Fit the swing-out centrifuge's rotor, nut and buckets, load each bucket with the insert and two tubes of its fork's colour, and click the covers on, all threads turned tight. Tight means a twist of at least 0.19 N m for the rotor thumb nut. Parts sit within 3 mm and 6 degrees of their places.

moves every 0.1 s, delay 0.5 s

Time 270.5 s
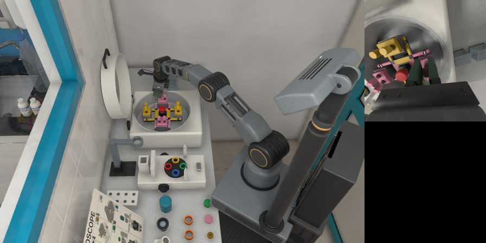C549 R460770533479598503511499599016e525701470

hold
R500501500500500500510
hold
hold
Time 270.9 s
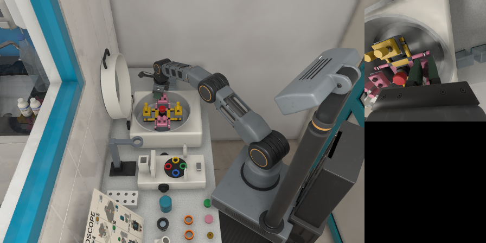C549 R460773533479598503511499599016e525702471

hold
hold
hold
hold
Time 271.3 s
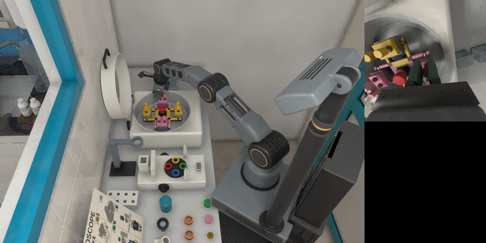C549 R460773533479598503511499599016e525702471

hold
hold
R500491500
R500480500
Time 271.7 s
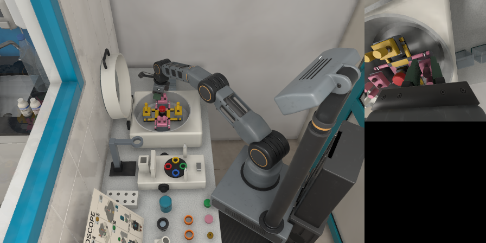C549 R460773533479598503511499599026e525702471

R501466500
R503458498
R511459488
R521467476
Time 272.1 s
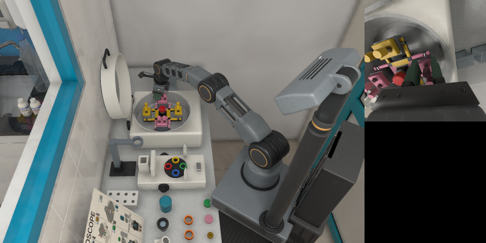C549 R460772533479598503511499599026e525702470

R532480465
R539492459
R542499457
R544500456
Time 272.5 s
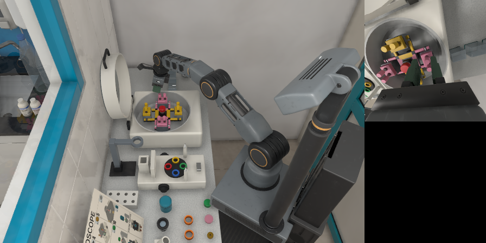C549 R462756532479598503511499599026e528692467

R545500456
R545499457
R543501458
R540503460
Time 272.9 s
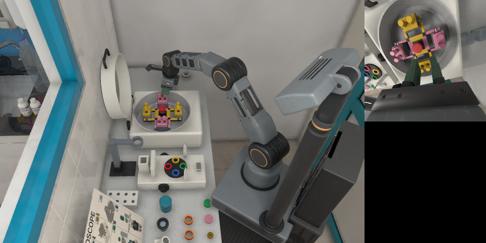C549 R477751515478598504511499599026e539669454

R533507466
R526511474
R517513484
R509512492
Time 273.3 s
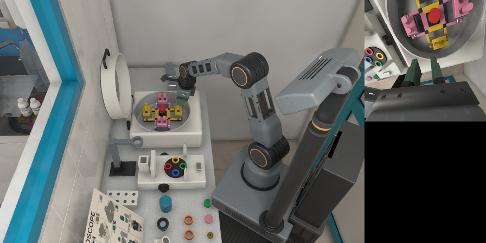C549 R496751496478598504511499599026e552656440

R503507497
R501503499
hold
hold
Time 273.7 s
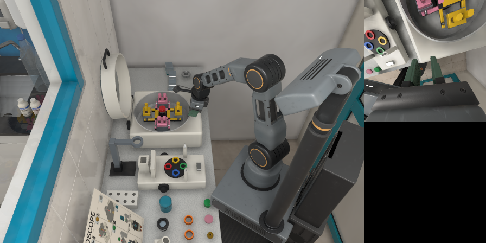C549 R507755484478598504511499599026e559652432

hold
B495500494
B485500481
B473501465
R502499500 B462502450
